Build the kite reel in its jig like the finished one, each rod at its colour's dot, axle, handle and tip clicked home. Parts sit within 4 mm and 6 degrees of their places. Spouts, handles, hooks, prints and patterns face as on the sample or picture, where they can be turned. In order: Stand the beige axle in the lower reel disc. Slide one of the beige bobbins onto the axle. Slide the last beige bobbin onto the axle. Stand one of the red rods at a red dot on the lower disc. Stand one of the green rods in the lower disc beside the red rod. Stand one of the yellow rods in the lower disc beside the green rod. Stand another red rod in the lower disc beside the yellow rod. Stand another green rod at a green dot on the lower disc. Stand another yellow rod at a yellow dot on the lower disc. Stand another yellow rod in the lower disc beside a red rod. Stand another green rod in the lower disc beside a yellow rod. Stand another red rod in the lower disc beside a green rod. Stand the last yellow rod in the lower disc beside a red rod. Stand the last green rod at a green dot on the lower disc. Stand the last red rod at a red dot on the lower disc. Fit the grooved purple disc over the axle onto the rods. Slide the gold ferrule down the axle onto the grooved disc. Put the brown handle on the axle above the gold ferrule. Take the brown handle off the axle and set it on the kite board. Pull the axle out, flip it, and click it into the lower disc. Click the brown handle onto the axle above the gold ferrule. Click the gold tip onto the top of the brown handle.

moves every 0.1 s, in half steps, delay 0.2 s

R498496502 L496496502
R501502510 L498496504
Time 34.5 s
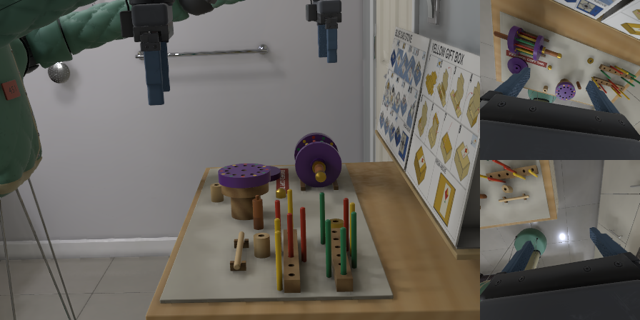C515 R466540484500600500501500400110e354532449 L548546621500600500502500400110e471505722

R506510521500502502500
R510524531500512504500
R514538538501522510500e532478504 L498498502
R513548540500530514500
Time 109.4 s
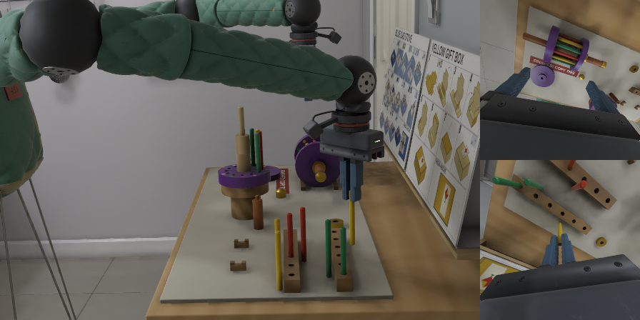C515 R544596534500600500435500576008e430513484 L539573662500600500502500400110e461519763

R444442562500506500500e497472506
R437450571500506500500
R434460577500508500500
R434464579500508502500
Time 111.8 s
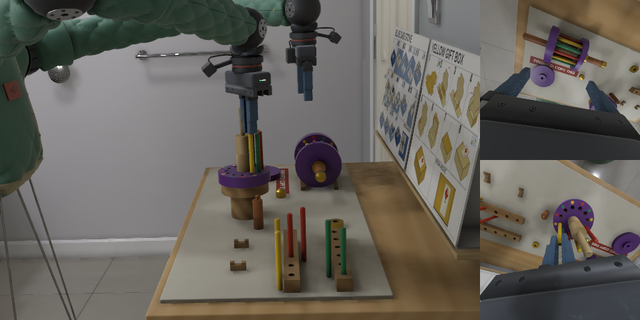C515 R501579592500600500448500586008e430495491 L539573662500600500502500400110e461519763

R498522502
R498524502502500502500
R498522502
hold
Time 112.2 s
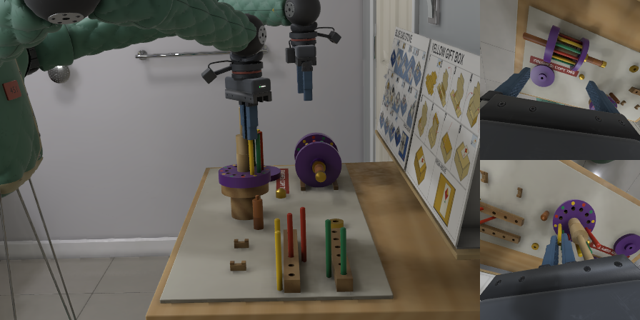C515 R501583592500600500448500586008e431497491 L539573662500600500502500400110e461519763

R498502504500500500500
R498498504
hold
hold
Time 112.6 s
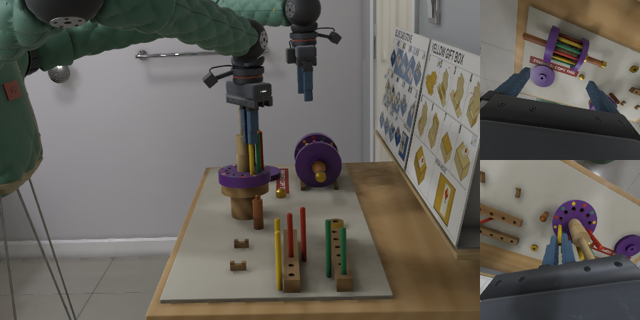C515 R501585592499600500448500586008e431498491 L539573662500600500502500400110e461519763

R496498502500500500510
R496498502500500500508
R498498502
hold
R498488502
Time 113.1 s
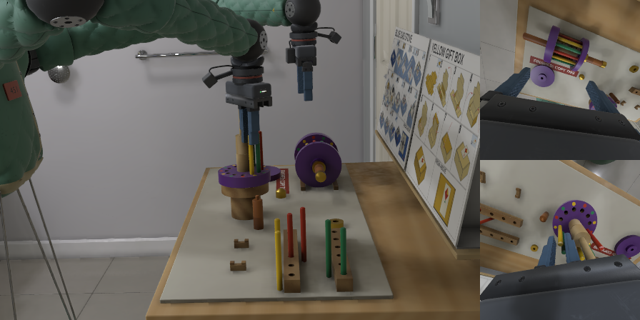C515 R501585592499600499448500585016e431498491 L539573662500600500502500400110e461519763

R498476502
R498462500
R498454498e499486506
R500462484e494492497
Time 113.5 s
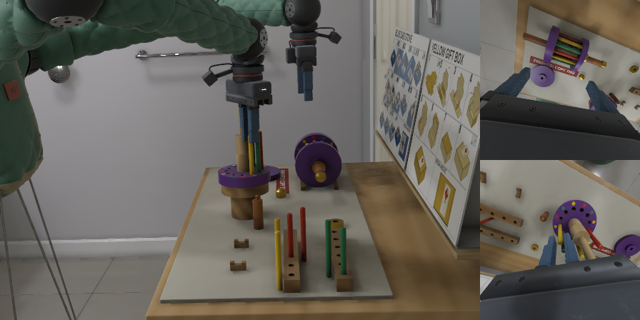C515 R501582592499600500448500586016e430497490 L539573662500600500502500400110e461519763

R503480458500500500500e486506484
R506502432e478522469
R511520413e471534460
R511528407500500500510e470536462
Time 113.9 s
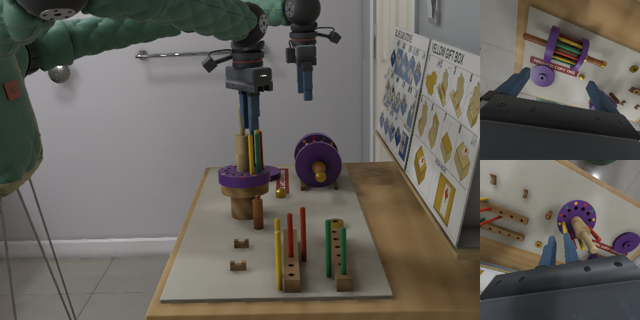C515 R502576585499600500448500586016e424496485 L539573662500600500502500400110e462519763

R510530402e468538462
R510530404e468536464
R510530404e470532468
R510530402
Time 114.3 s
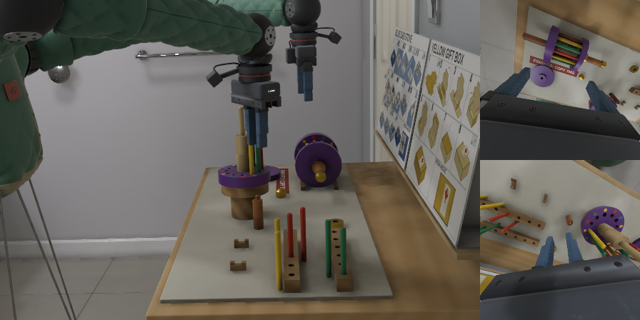C515 R504583565499600500448499586026e415504476 L539573662500600500502500400110e461519763

R510530404
R508530404
R510528402
R507524406e478544479
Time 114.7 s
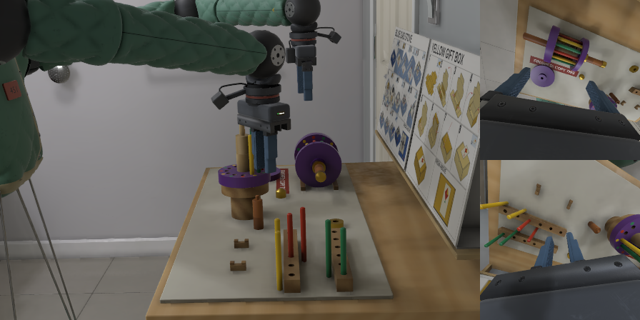C515 R507590544499600500448499586026e406511468 L539573662500600500502500400110e461519763

R507522410498500498500
R505522426
R502516454
R501510478
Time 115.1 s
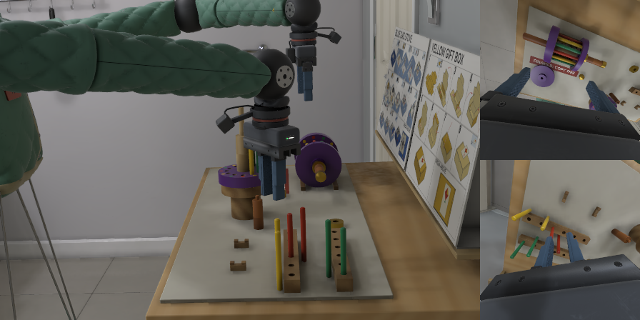C515 R509596523500600500448500586026e398519462 L539573662500600500502500400110e461519763

R499502492
hold
hold
hold
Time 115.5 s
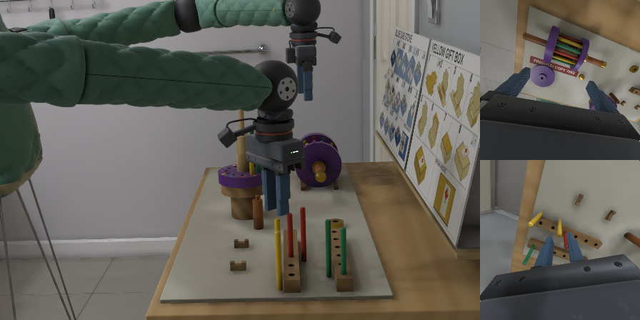C515 R509599518500600500448500586026e397520462 L539573662500600500502500400110e461519763

hold
R498510502
R498526502
R498532502
R498530502
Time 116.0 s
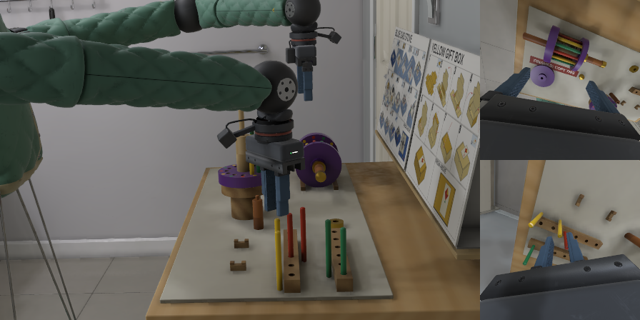C515 R509601518500600500448500586026e397521462 L539573662500600500502500400110e461519763

R498516502
hold
hold
R498496502500500500474
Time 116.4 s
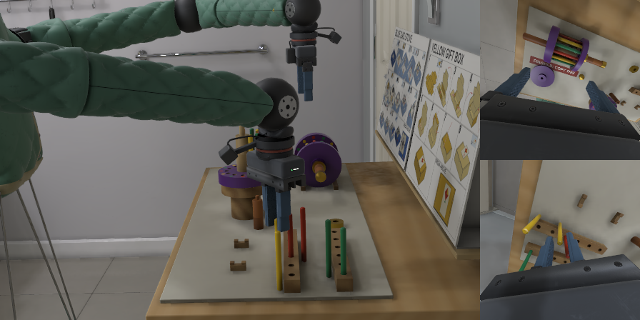C515 R509606518500600500448500586026e398522462 L539573662500600500502500400110e461519763

hold
hold
hold
hold
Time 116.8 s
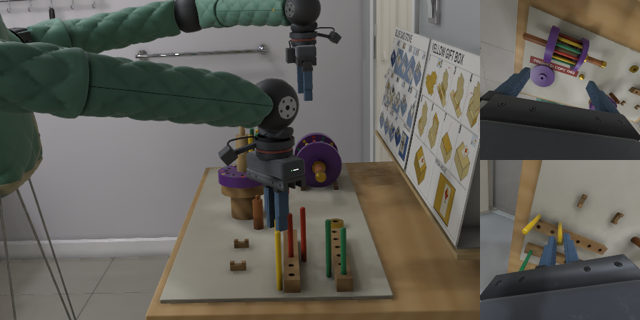C515 R509606518500600500448500586008e398522462 L539573662500600500502500400110e461519763

hold
R498492502
R498478502
R498460504
R495434505e509480507
R492414513e505472507
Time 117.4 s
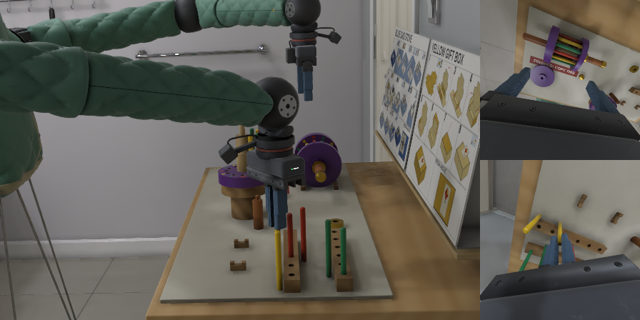C515 R509604518500600500448500586008e397522462 L539573662500600500502500400110e461519763

R481410538e511474509
R470424565500502500500e517476512
R461442588e526474517
R458458600500504502500e534478520
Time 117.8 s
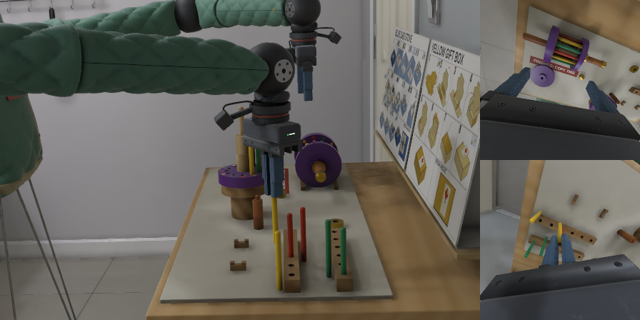C515 R507587524500600500448500586008e396516462 L539573662500600500502500400110e461519763

R457470606e540478523
R457478608502504500500e543476527
R458482610502504500500e548474532
R461486608500504500500e556476537
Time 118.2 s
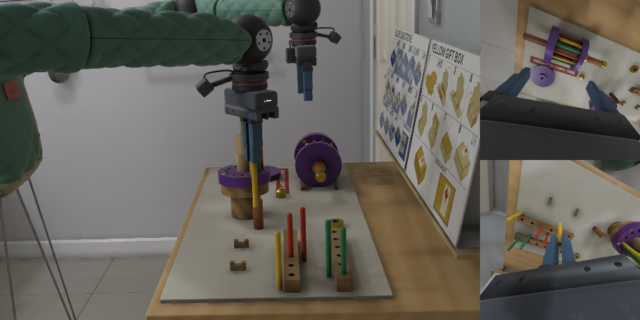C515 R498580545500600499450501587008e401511465 L539573662500600500502500400110e461519763

R462486612500504500500e561474542
R464486614e565470548
R468486611502504500500e566470552
R475486610e571470561
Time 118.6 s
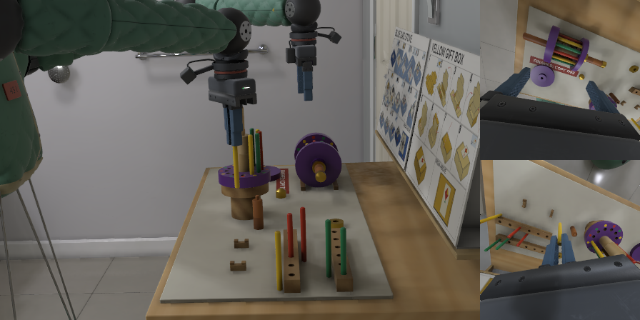C515 R491577568500600499453501588008e411505473 L539573662500600500502500400110e461519763

R478484614500504500500e576468568
R486482613500504500500e578470574 L498498502
R501478609500504500500e577470580
R514480598e571476577
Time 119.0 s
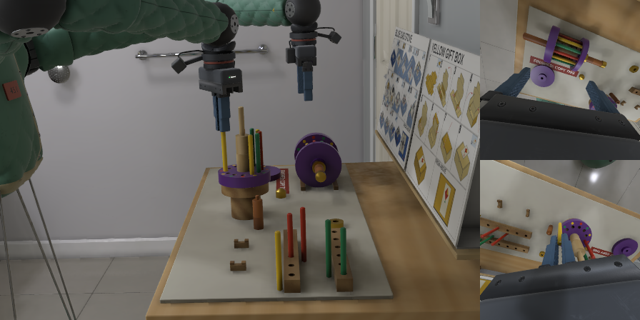C515 R486575591500600499456501590008e425497486 L539573662500600500502500400110e461519763

R526494568502502500500e559492564
R532514534
R523528511
R510530501
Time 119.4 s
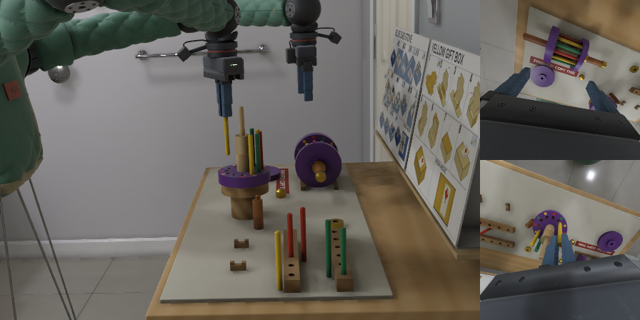C515 R490573609500600500457500590008e436493498 L539573662500600500502500400110e462519763

R502518498
R498506500
hold
hold
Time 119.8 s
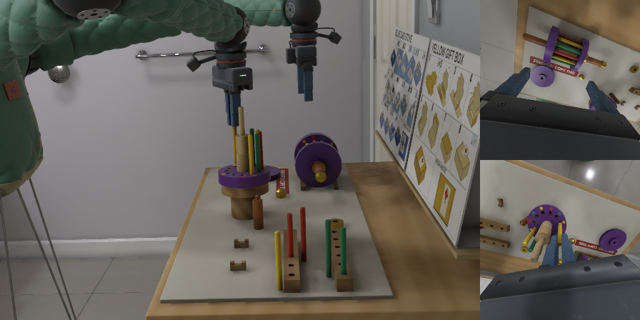C515 R493578609500600500457500590008e438496498 L539573662500600500502500400110e461519763

R498498502
R498502502
R498508502
R498512502
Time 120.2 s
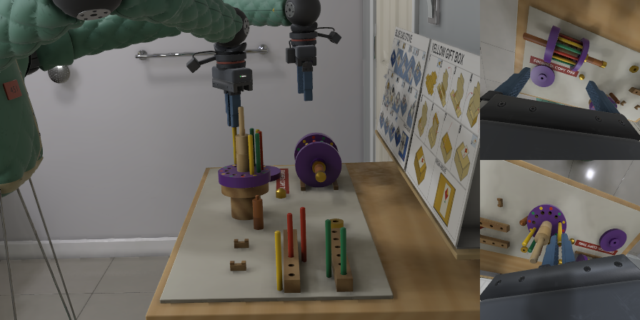C515 R493579609500600500457500590008e438496498 L539573662500600500502500400110e461519763

R496518502
R496524502
R498524502
R498522502
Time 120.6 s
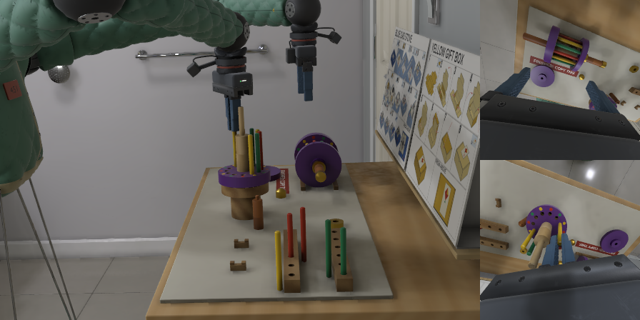C515 R493582609500600500457500590008e439498498 L539573662500600500502500400110e462519763

R498510502
R498500502
hold
hold
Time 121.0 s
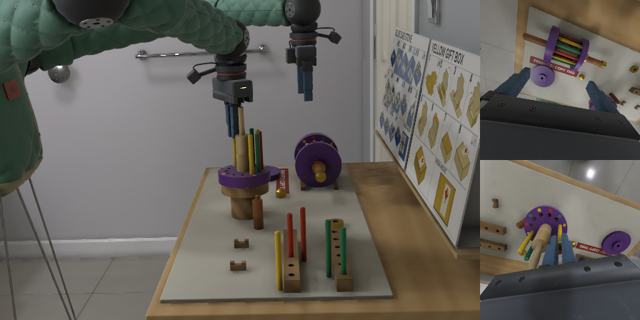C515 R493585609500600500457500590008e439499498 L539573662500600500502500400110e462519763

R498498502500500500510
R498498502500500500508
hold
hold
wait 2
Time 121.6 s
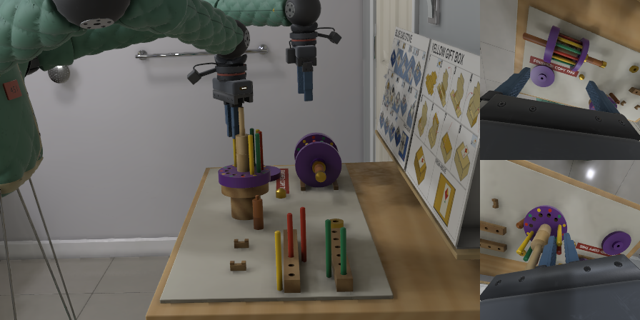C515 R493585609500600500457500590016e439499498 L539573662500600500502500400110e462519763

R498488502
R498472502e505490513
R498446502
R498416504
R498404498
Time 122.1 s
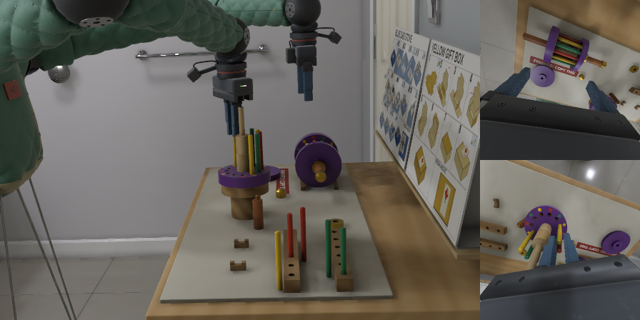C515 R493581609500600500457500590016e438496498 L539573662500600500502500400110e461519763

R501412488498498500500e490474503
R510440467498496500500e485488490
R523470440500496500500e481510476
R532496415500496500500e475526461
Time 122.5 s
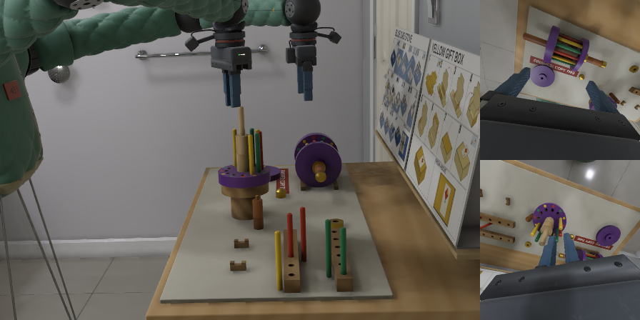C515 R493563607500600500456500590016e433490496 L539573662500600500502500400110e461519763

R536516402500496500500e475536459
R539524398500494500510e477542459
R538528400500494500500e478542463
R538530402498494500500e482538470
